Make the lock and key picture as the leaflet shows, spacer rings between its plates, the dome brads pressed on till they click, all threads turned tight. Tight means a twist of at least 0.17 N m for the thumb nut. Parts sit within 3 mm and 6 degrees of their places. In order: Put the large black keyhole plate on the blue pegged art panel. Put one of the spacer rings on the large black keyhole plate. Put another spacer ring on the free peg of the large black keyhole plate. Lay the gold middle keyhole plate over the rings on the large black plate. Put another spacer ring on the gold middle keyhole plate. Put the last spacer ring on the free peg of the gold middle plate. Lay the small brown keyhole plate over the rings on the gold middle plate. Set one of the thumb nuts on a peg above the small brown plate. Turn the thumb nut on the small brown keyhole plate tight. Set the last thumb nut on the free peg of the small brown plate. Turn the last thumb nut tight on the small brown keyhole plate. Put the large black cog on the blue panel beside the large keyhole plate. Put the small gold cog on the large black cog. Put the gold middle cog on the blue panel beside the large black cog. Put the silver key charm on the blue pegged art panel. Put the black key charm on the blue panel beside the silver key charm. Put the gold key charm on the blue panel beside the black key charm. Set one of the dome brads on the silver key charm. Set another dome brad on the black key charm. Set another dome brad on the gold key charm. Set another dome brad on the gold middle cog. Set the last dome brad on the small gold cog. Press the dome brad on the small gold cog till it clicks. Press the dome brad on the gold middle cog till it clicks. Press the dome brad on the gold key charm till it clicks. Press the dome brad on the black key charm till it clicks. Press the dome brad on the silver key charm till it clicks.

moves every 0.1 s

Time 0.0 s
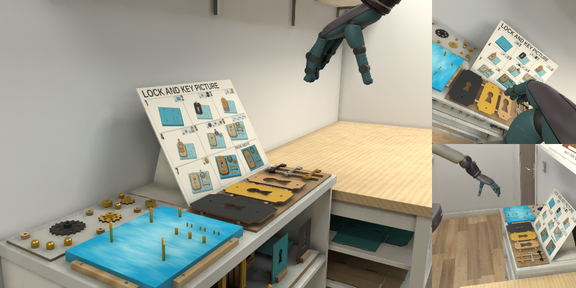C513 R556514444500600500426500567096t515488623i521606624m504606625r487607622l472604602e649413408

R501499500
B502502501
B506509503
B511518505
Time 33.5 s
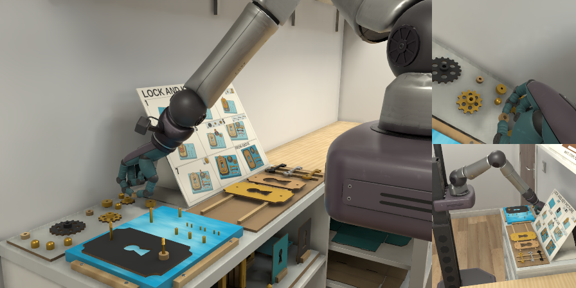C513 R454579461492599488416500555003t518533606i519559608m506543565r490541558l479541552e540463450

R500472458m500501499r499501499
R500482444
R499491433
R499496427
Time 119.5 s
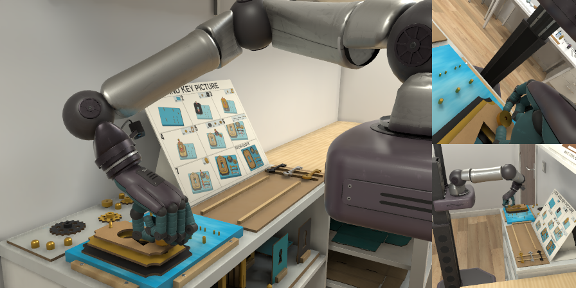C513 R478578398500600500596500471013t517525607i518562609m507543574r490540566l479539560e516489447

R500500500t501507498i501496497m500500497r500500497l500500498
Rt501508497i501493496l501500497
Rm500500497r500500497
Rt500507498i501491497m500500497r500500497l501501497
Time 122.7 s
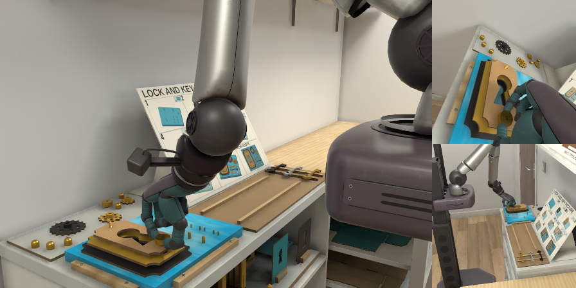C513 R477578400499600499445500583009t517529607i518561608m507545563r490542556l478542551e507443405

R504499498501562498500
R504499498500541498500
hold
hold
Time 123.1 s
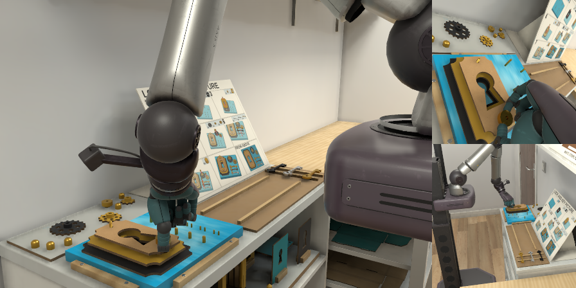C513 R477578400499600500493500600009t516529607i518562608m507545563r490542556l478542551e503447403

hold
hold
R502499499500501500500
hold
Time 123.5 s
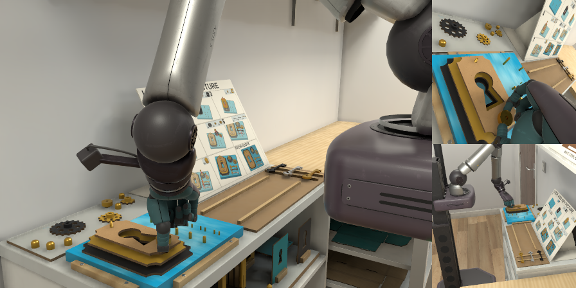C513 R478578400500600500497500600009t516529607i518562608m507545563r490542556l478542551e503447403

hold
hold
R502500500500521500500t502510495i502488494r500501500
R503500500500539500500t503511494i503487493
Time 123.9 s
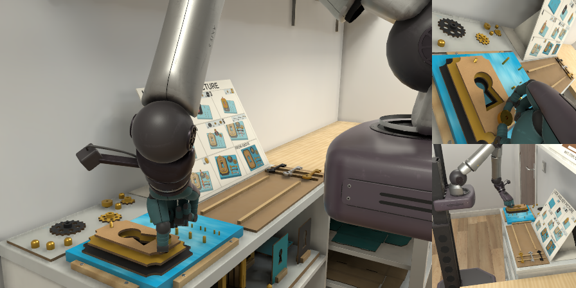C513 R478578400500600500501500600009t516530607i518562608m507545563r490543556l478542551e502447403

R503500499500539500500
Rt502511494
Ri501488494
R502499500500504500500
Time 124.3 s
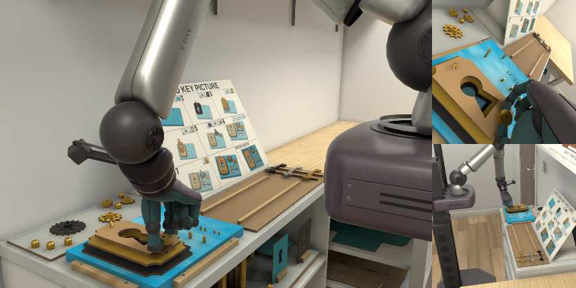C513 R478578399500600500533500595008t516530607i520562608m507545563r490543556l478542551e500450404

hold
hold
R502499500500522500500
R502499500500539500500
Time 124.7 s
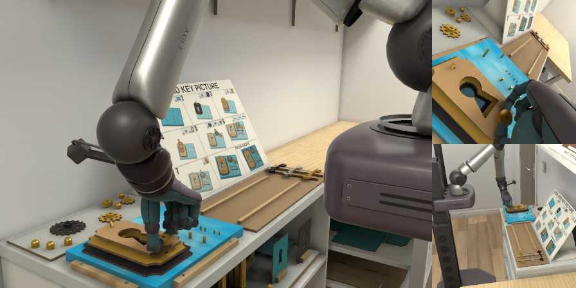C513 R478578399500600500538500592008t516530607i519562608m507545563r490543556l478542551e500451404

R502499500500539500500
R502499500499526500500
hold
hold
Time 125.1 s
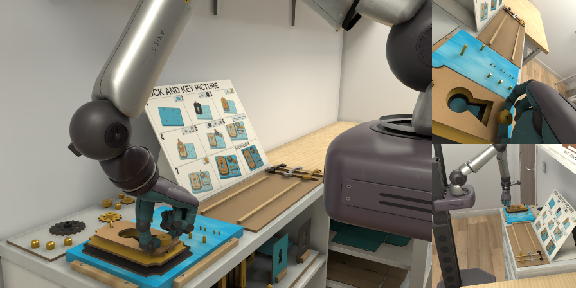C513 R478578399500600500567500575008t516530607i519562608m507545563r490543556l478542551e499454407

Rt504511494
hold
R502499500500503501500
R502499500500521501500
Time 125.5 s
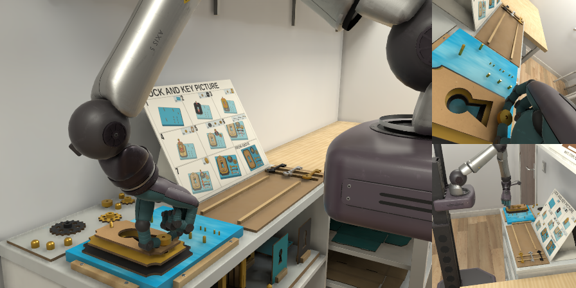C513 R478578399500600500568500573008t516530607i519562608m507545563r490543556l478542551e499454407

R502499500500538500500
R502499500500538500500
hold
R502499500500512500500
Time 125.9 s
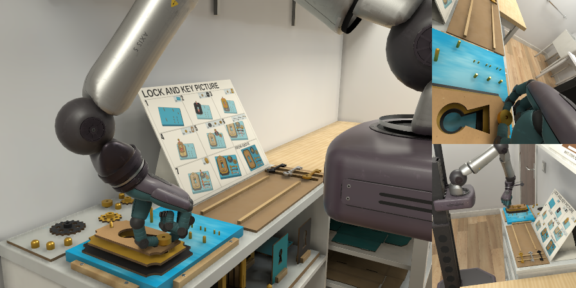C513 R478578399500600500588500547008t516530607i519562608m507545563r490543556l478542551e499456411

hold
hold
hold
R502499500500522501500
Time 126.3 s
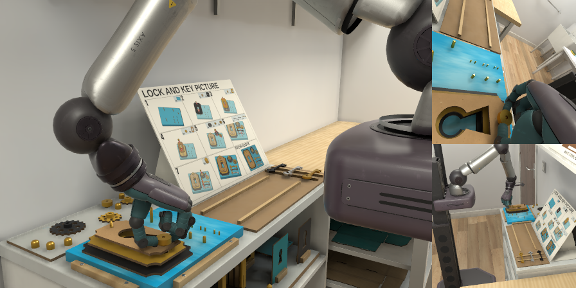C513 R478578399500600500590500543008t516530607i519562608m507545563r490543556l478542551e499457411

R502499499500539501500
R501499500500539500500
R501499500500526500500t505511493
hold
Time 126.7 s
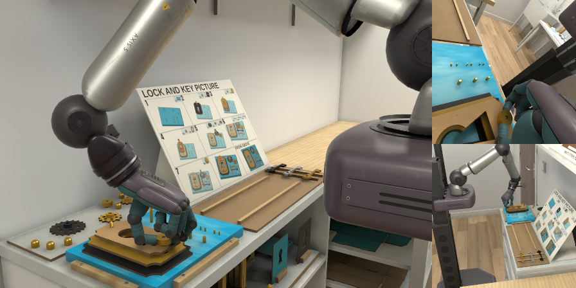C513 R478578399500600500599500511008t515530607i519562608m507545563r490543556l478542551e501459416

hold
R502499500
hold
Rt505509496i501491496
Rt502503499i500497499
Rt500499500i500501500
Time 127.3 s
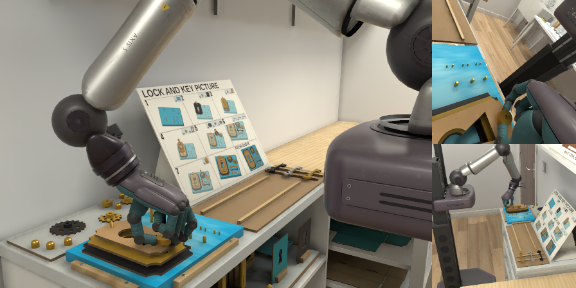C513 R478578399500600500600500507009t515530607i520563608m507545563r490543556l478542551e501459416

Rt500496501i500503500
Rt500495500i500504499
Rt501493499i499508499m500499505r500498503l501498503
Ri497505499m500499506r500497504l501497505
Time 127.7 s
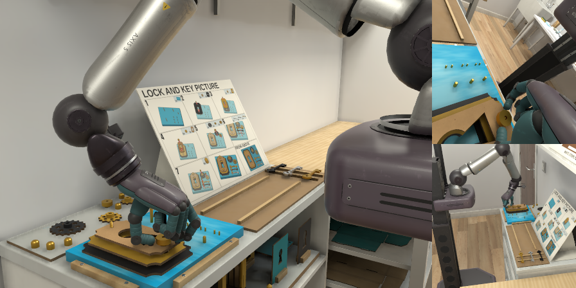C513 R478578399500600500600500506019t515523607i519569608m507544565r490542558l478541552e501459416

Rt502499499m500500506r500498507l500499503
R501499500500497500500t501502500m499500506l500499505
R502499501500478500500m499500505r500499503
R502499501500456500500m500499504r500500502l501499504
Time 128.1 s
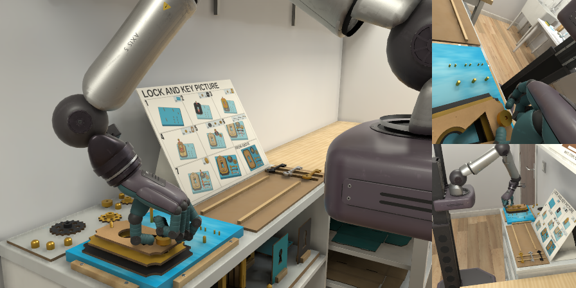C513 R478578399500600500599500517019t517524607i517570607m506544573r490540564l478539558e501459416

R502499501500436500500r500500502l501500502
R502499501500426500500m500500501
R501499501500420500500r500500501
R501499502500418500500r500500501
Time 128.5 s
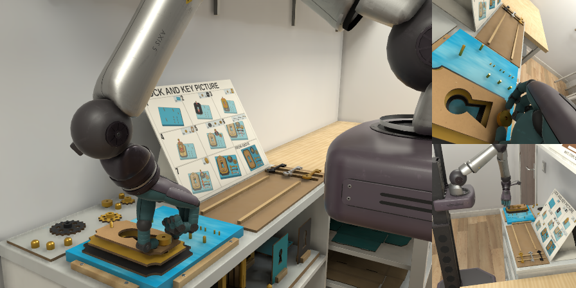C513 R478578400500600500558500581018t517524607i517570607m506544574r490540565l479539559e500454408

R501499501500420500500
R501499500500426500500t501505500i501495501
R502499498500447500500
R502499499500469500500t500503500i500495500
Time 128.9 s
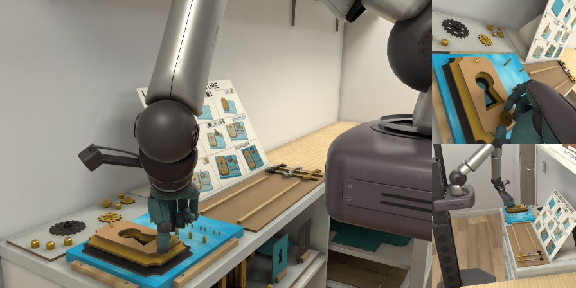C513 R478578400500600500494500600014t518526607i518567608m506544574r490540566l479539559e503447404

Rt499498499i500494499
Ri500494500
R502500500t500500499i500498499
Rt501506498i501495497m500500498r500500498l500500498
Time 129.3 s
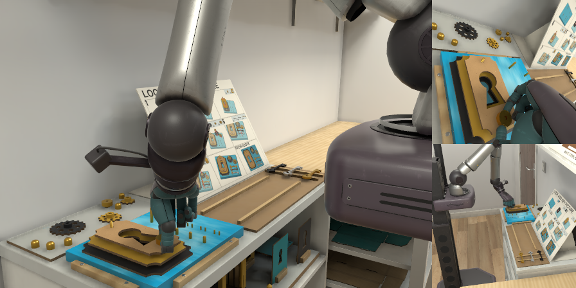C513 R478578400501600500483500598013t517525606i518563608m506544574r490540566l479539559e504446403

Rt501511497i502492495m500500497r500500497
Rt500507498i501493496m500500497r500500497l501500497
Rt500502499i500496498m500500497r500500497
Rm500500497r500500497l501501497
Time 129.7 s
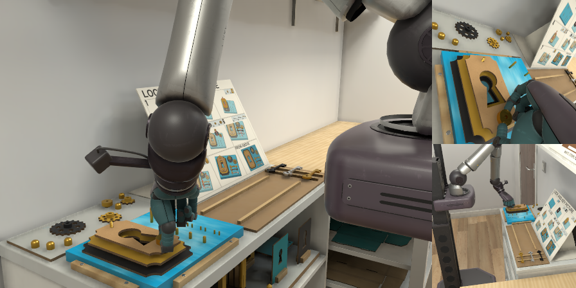C513 R478578400501600500482500598010t517529606i518563607m506544570r490540562l479539557e503446403

Rm500500497r500500497
Ri501495498m500500497r500500497l500500498
Rm500500497r500501497l500500498
Rm500500497l500500498
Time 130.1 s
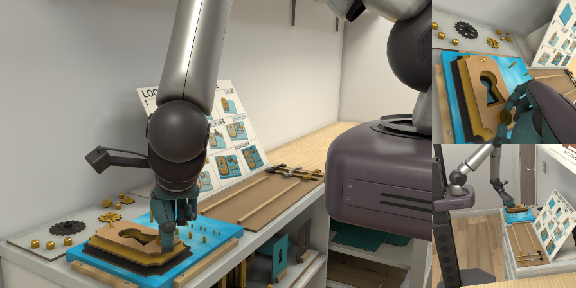C513 R478578400501600500482500598010t517529606i518564607m506544567r490540559l479540554e503446403

R501499500500503500500
R501499501500517501500m500501498r500501498l500501498
R501499500500531501500
R502499500500531500500t501502499m500501498r500501499
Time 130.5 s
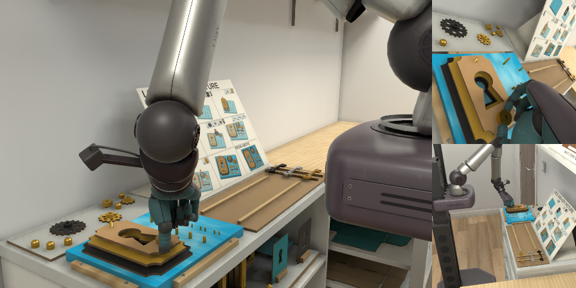C513 R478578400500600500501500600011t516529606i518564607m506545564r490541556l478541551e503447403

Rt502504498i501494497r499502499l500501500
Rt502505498i501493497l500501500
Rt502506497i501492496
Rt502507497i502491496
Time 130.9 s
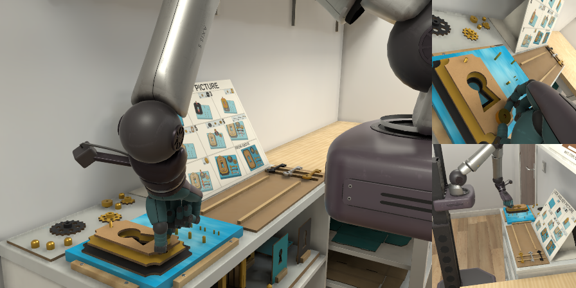C513 R478578399500600500513500599009t516530606i518563607m506545562r489543556l478542551e502448404

Rt502509496i502490495
R500500501500503500500t502508496
R499499501500518501500t503511495i502487495
R499499501500532500500
R499499501500531500500
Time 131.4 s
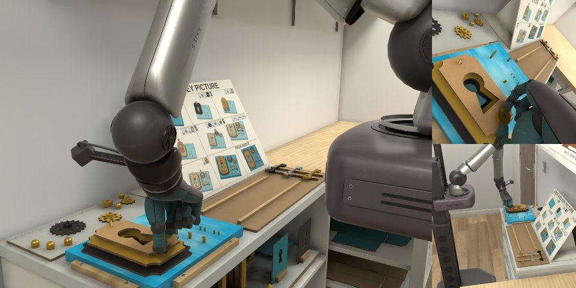C513 R479578399500600500522500598008t515530606i519562607m506545562r489543556l478542551e501450404

R499500501500521500500
hold
hold
hold
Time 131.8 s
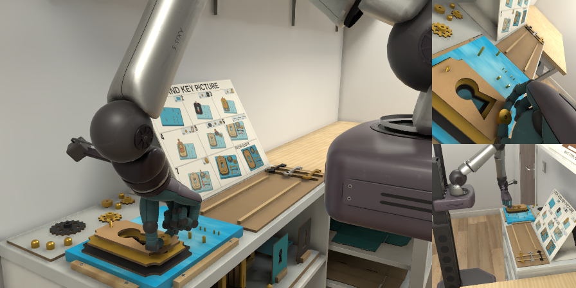C513 R478578399500600500543500590008t515530606i519562608m506545562r489543556l478542551e500451405

hold
R500500501500518500500
R500500501500532500500
R500500501500532500500
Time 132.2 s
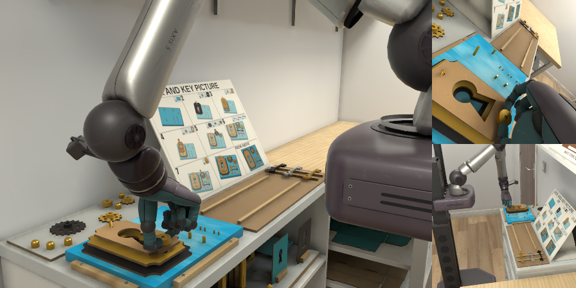C513 R478578399500600500555500584008t515530606i519562608m506545562r489543556l478542551e500453406

R501500501500521500500
Rt507511494i501488495
hold
hold
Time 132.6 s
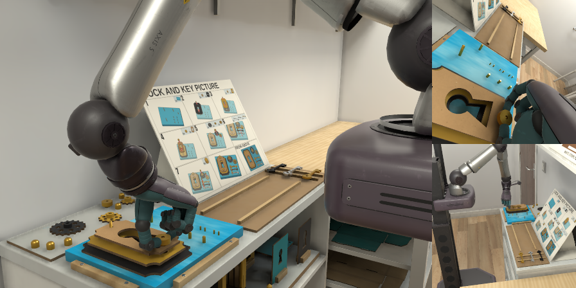C513 R478578399500600500568500573008t513531606i520562608m506545562r489543556l478542551e499454407

hold
R502499501500502500500t504506497i500494497
R501499501500503500500t499500500i500499500
R501499501500501500500t500498500i500502500
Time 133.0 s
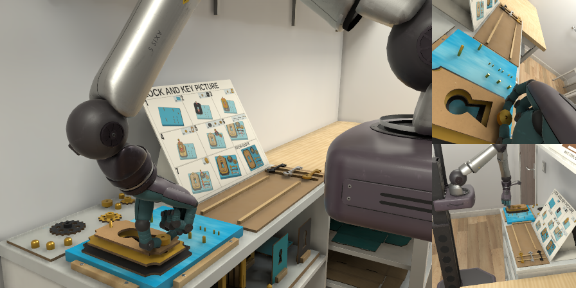C513 R478578399500600500569500572009t513530607i519563608m506545562r489543556l478542551e499454407

R502499501499499500500t500495500i500504500
R502496501t502493499i499507499m500499503r500499502l500499501
R501493501t503493500i498507500m500499507r501497503l501498505
R501490500500499501500t503497500i498503500m500498507r500499505l500499503
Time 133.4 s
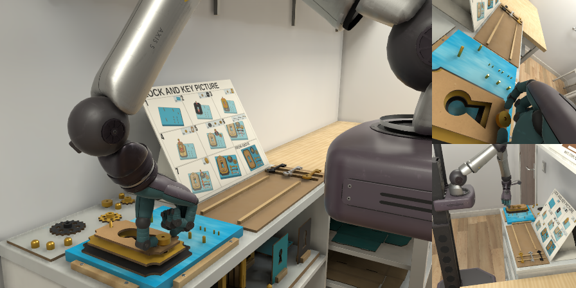C513 R478577400500600500568500573020t514522606i518570608m506544567r490541558l478540554e500454408

R501489500t503501500m500499507r500499503l501499505
R501491500m500500505r500501505l501499504
hold
Rl501499502
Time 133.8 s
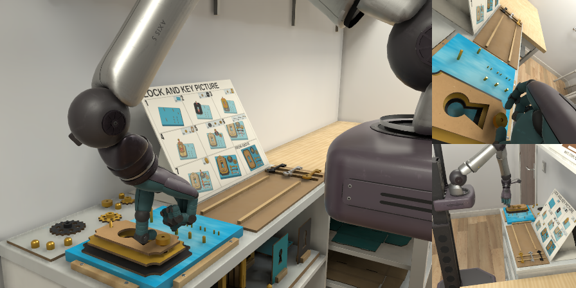C513 R478575400500600500568500573018t517524606i517570608m506543573r490542564l479539558e501451408

Rm500500501r500500502
Rl500500501
Rr500499501
R501499502r500499501
R496499510501497501500
R489499522501494502500
R478500538502489503500
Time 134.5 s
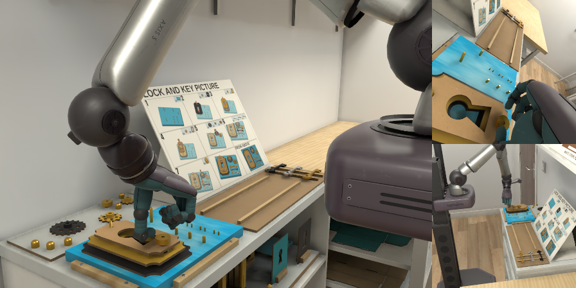C513 R477575401499600500567500574018t517524606i517570608m506543574r490540566l479539560e502451408

R470500553503485504500
R464500563504482505500
R461499568504480506500
R460499571504479507500
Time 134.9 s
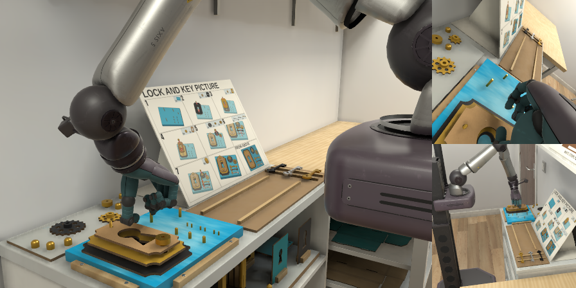C513 R467575417495600503555500584018t517524606i517570608m506543574r490540566l479539560e504452413

R460499571504479507500
R460499572504479508500
R460499572503479508500
R459499572503479508500
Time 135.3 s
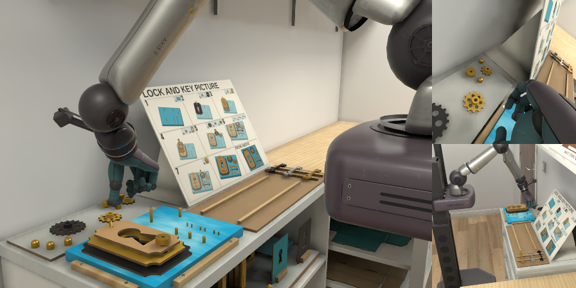C513 R452575442486599504532501595018t517524606i517570608m506543574r490540566l479539560e506454419

R461500571502479508500
R465507563502481507500
R471515553501484506500
R480523537501489505500
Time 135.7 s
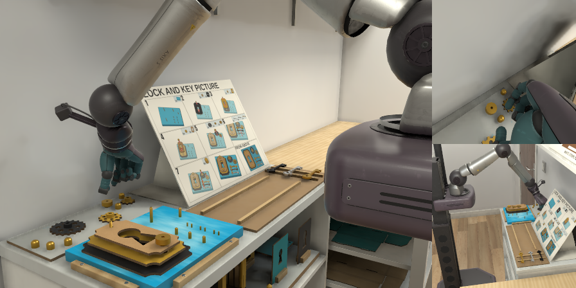C513 R440577462479598502512501599018t517524606i517570608m506543574r490540566l479539560e508460427

R488526522501493503500
R495520511
R498512504
hold
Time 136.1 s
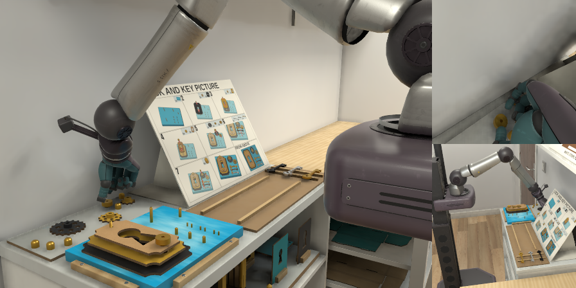C513 R437583468477597501506500600018t517524606i517570608m506543574r490540566l479539560e507466430

R501501500500500501500
hold
hold
R502504500
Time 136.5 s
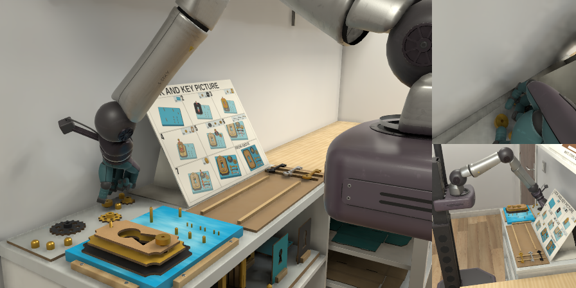C513 R437584468476597501506500600018t517524606i517570608m506543574r490540566l479539560e507466430

R502509500
R502512500
R501512500t500505500i500495500
R501508500
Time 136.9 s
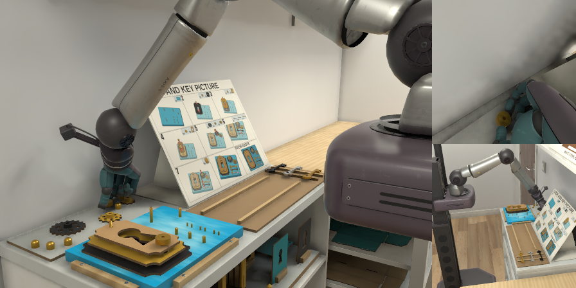C513 R437587468476597501506500600016t517525606i517569608m506543574r490540566l479539560e506469430

R501505500t501504500i501495500
Rt501501500i501495500
Rt500496500i501495500
Rt500498500i500499499
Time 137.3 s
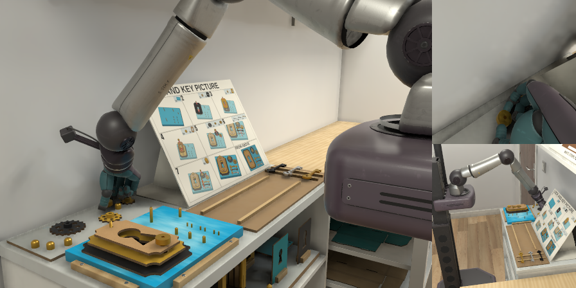C513 R437588468476597501506500600012t517526606i518562608m506543574r490540566l479539560e505470430

R501500499t500503499i500498498m500500498r500500498l500500498
Rt500507498i500495497m500500497r500500497l501500497
Rm500500497r500500497
Rt500506498i501492497m500500497r500500497l501501497
